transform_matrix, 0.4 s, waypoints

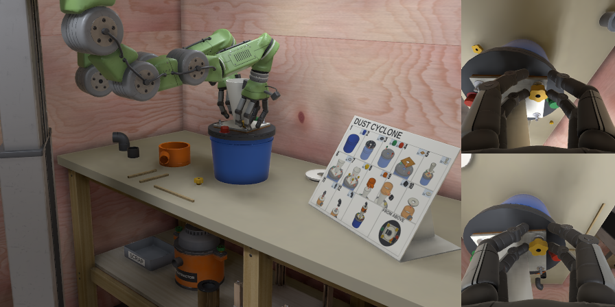R 559 135 209, -13 17 -98, -80 -61 0, 29, tips 18 -22 147, 18 23 147, -18 23 147, -18 -23 147. L 551 316 210, 14 -16 -98, 77 64 0, 28, tips 18 22 147, 18 -22 147, -18 -22 147, -18 23 147. Base. Camera 109 -1577 594, 21 94 -27, 98 -22 0
right matrix: 0.591 -0.796 -0.132 0.559 -0.778 -0.605 0.167 0.135 -0.213 0.004 -0.977 0.209; gripper: 0.029; thumb: 0.018 -0.022 0.147; index: 0.018 0.023 0.147; middle: -0.018 0.023 0.147; ring: -0.018 -0.023 0.147
left matrix: -0.623 0.770 0.135 0.551 0.754 0.638 -0.156 0.316 -0.206 0.005 -0.978 0.210; gripper: 0.028; thumb: 0.018 0.022 0.147; index: 0.018 -0.022 0.147; middle: -0.018 -0.022 0.147; ring: -0.018 0.023 0.147
base: 0.000 0.000 0.000

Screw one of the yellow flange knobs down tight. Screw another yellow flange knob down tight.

right matrix: 0.059 -0.998 -0.019 0.549 -0.976 -0.061 0.208 0.132 -0.209 0.007 -0.978 0.210; gripper: 0.000; thumb: 0.018 0.002 0.137; index: 0.018 -0.010 0.131; middle: -0.018 -0.012 0.131; ring: -0.018 0.011 0.131
left matrix: -0.079 0.997 0.020 0.562 0.975 0.082 -0.206 0.320 -0.207 0.003 -0.978 0.209; gripper: 0.006; thumb: 0.018 0.009 0.144; index: 0.018 -0.004 0.142; middle: -0.018 -0.004 0.142; ring: -0.018 0.005 0.142
